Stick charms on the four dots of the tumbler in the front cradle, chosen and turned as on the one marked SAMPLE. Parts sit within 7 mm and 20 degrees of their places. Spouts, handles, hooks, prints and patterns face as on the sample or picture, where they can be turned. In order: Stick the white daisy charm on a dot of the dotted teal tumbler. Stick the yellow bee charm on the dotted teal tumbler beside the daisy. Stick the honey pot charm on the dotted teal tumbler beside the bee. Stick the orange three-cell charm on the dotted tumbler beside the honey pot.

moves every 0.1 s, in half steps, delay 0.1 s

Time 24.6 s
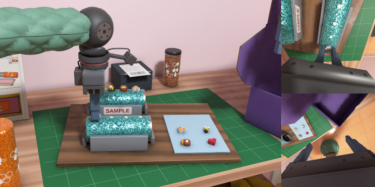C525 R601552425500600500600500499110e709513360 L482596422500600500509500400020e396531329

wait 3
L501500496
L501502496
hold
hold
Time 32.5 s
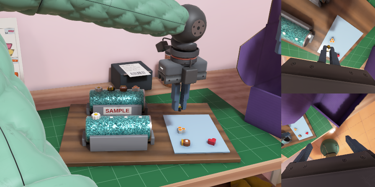C525 R601552425500600500600500499110e709513360 L532594432500600500590500544011e433507359

L418484479500418500500e457492457
L418486479500418500500e447522462
L419488478499420502500e444536465
L416494479499420502500
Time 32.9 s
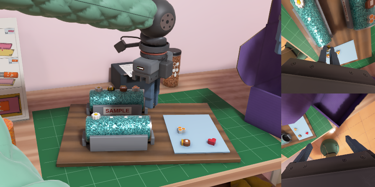C525 R601552425500600500600500499110e709513360 L514591428500600501547499588011e420506347

L422498481500428500500e451538465
L434500483500448500500e456546473
L448506485500470500500e473528481
L468508489499486502500e488514492
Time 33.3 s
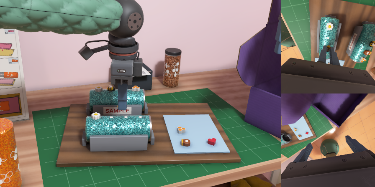C525 R601552425500600500600500499110e709513360 L497591424500600500497500600011e407514337

L481508494e496512501
L492504498e502506507
hold
hold
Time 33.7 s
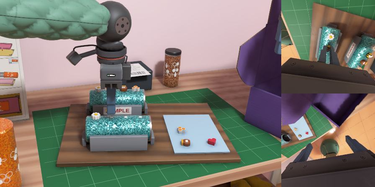C525 R601552425500600500600500499110e709514360 L492593423500600500491500600011e404515334

L503496497
hold
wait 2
L505496497
hold
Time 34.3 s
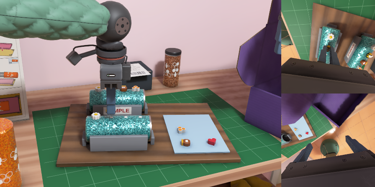C525 R601552425500600500600500499110e709514360 L491593423500600500491500600011e404515334

hold
hold
L503504499
L503510499
L503512499
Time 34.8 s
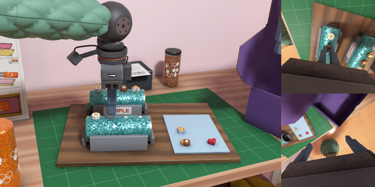C525 R601552425500600500600500499110e709514360 L492593423500600500491500600011e404515334

L503510497
L503508497
L501506498
L501502498
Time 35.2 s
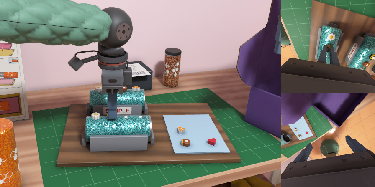C525 R601552425500600500600500499110e709514360 L492596423500600500491500600011e404516335

hold
hold
L501500498500500500517
L501498498
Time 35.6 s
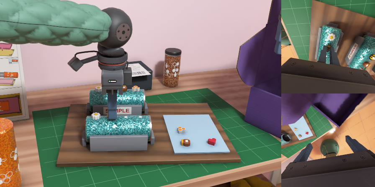C525 R601552425500600500600500499110e709514360 L492596423500600500491500600011e404517335

hold
hold
hold
hold
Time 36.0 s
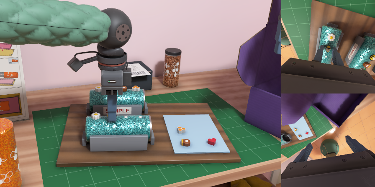C525 R601552425500600500600500499110e709514360 L492597423500600500491500600028e404517335

hold
L503486499
L503474497
L514466496500512500500
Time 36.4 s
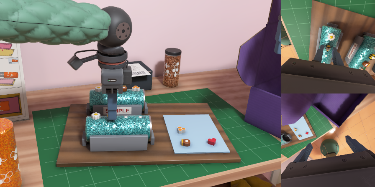C525 R601552425500600500600500499110e709514360 L492595423500600500491500600028e404517335

L528466497500526500509e520486521
L551474498500548500500e532486536
L568484497502568501500e539492547
L577494496500578500500e543500554
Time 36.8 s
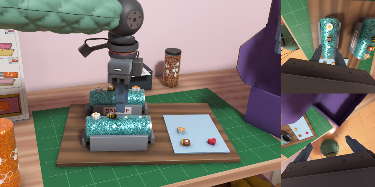C525 R601552425500600500600500499110e709513360 L500589423500600500518500598037e407513337

L582500495500582500500e546504557
L580506495500580500500e548508558
L580512493500580500500e548512558
L580516495501582498500e550514559
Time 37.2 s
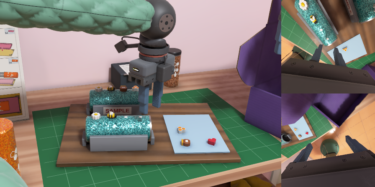C525 R601552425500600500600500499110e709513360 L517590422500600500572500570037e416513347

L578524494500582500500e550520559
L569530495500580500500e551526557
L561534495500574500500e544530550
L546536496501556498500e535528541
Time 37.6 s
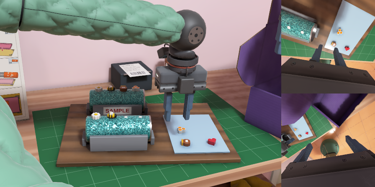C525 R601552425500600500600500499110e709513360 L533597421500600500599500515037e425516358

L530534497501534498500
L516528497500516500500
L505520497500504500500
L501508498
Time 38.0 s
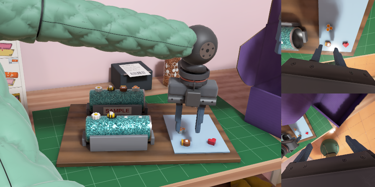C525 R601552425500600500600500499110e709513360 L539604421500600500600500493037e430520363

hold
L501496498
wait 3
L499498497
hold
L499498497
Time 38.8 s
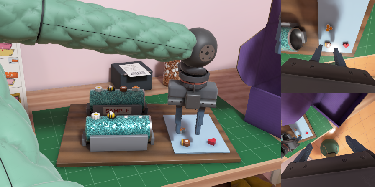C525 R601552425500600500600500499110e709513360 L539605421500600500600500493037e430521364

hold
hold
L501510498
L499522497500498500500
L499528497
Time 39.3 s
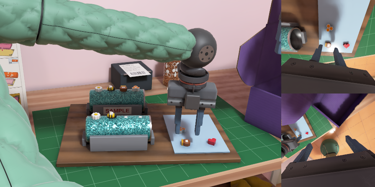C525 R601552425500600500600500499110e709513360 L539606421500600500600500493037e430521364

L499526497500498500500
L501520498
L501514498
hold
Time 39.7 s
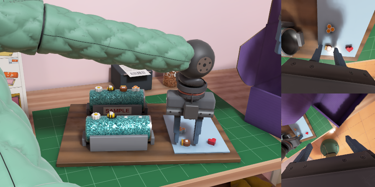C525 R601552425500600500600500499110e709513360 L539612421500600500600500494037e430524365

hold
L501496498500500500463
hold
hold
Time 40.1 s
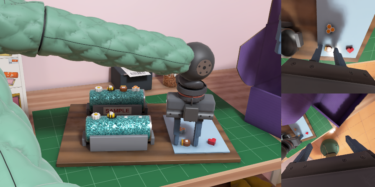C525 R601552425500600500600500499110e709513360 L539613421500600500600500494037e430525365

hold
hold
hold
L499484497e508492502
L499466497502504501500
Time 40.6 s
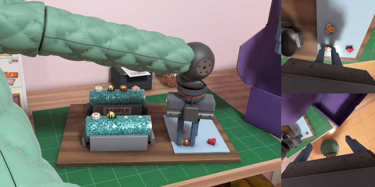C525 R601552425500600500600500499110e709513360 L539613421500600500600500494021e430525365

L490442497502522501500
L477428499500542500500
L455426502500566500500e472498476
L436434504500584500500e460504468
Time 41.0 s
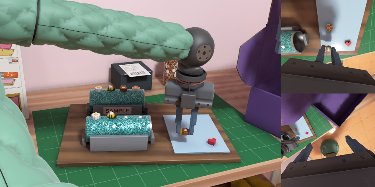C525 R602552425500600500600500499110e709513360 L537603421500600500598500478021e428521362

L423450504500592500500e453516464
L417464504500594500500e451524463
L410476504499594502500e450528460
L412486505501588503500e455532464
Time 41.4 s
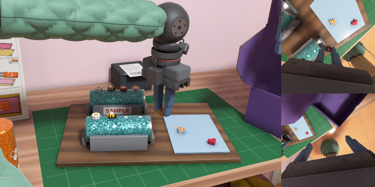C525 R601552425500600500600500499110e709513360 L521591422501600500563500422021e416522352

L423496504502572501500e464530469
L440506503500550500500e475524479
L460512501499528502500
L479514499
